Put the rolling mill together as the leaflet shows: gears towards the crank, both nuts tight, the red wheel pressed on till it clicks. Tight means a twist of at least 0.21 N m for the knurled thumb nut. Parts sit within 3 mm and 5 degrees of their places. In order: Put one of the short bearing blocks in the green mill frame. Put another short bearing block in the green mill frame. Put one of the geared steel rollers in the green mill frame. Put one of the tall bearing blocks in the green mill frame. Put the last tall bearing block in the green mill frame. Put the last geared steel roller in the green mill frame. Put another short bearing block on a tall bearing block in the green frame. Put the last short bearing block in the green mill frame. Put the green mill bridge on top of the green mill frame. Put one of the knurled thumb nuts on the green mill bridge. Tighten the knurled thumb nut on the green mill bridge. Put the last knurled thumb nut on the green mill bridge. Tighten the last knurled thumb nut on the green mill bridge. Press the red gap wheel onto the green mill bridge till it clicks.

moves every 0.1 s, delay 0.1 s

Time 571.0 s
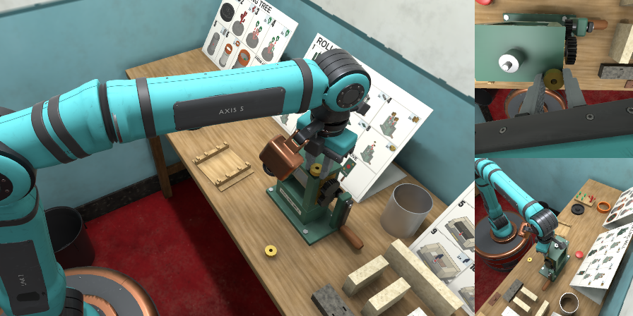C547 R540648376500600500565500424027

hold
hold
hold
R499499500500500500515
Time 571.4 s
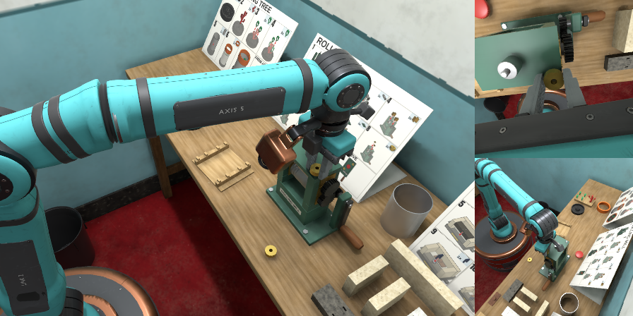C547 R540648376500600500558500418027

R499499500500500500508
hold
R498498500
R498498500500495500500
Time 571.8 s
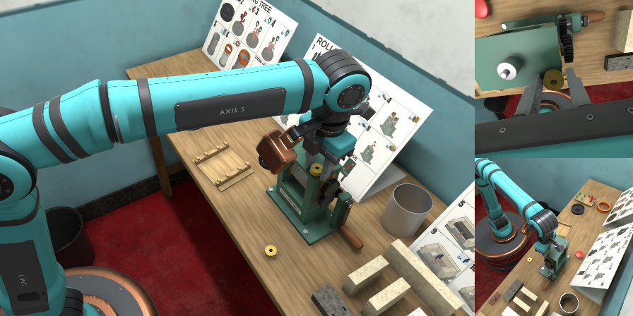C547 R540648376500600500558500418035

R498498500500475500500
R498498500500453500500
R498499500500436500500
R498499500500428500500
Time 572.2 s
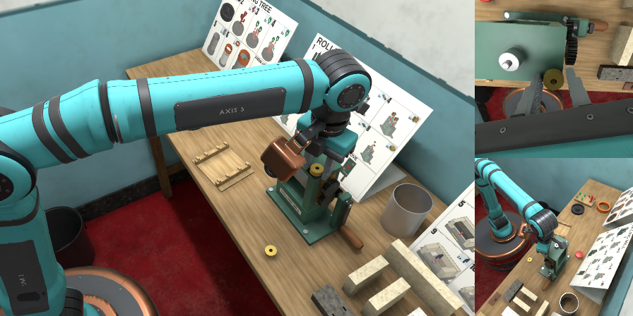C547 R540648376500600500578500438035

R499499500500425499500
R499498500500424499500
R499498500500424499500
R498498500500424499500
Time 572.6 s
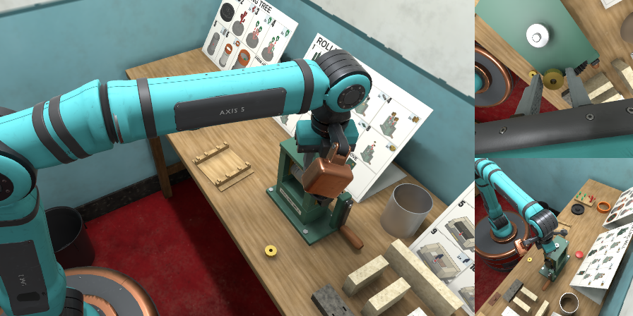C547 R540648376500600500599500513035

R498499500500424500500
R498499500500424500500
R499499500500424499500
R499498500500424499500
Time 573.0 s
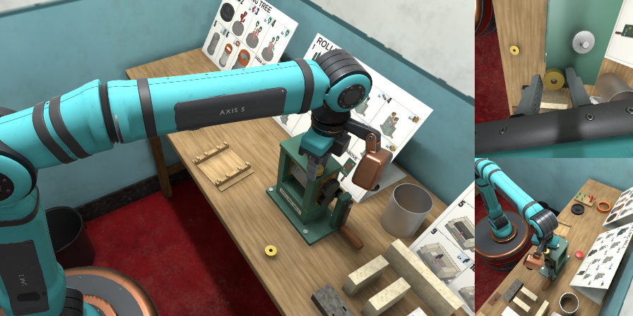C547 R540648376499600500558500582035

R498498500500424499500
R498498500500424500500
R498499500500425500500
R499499500500425500500
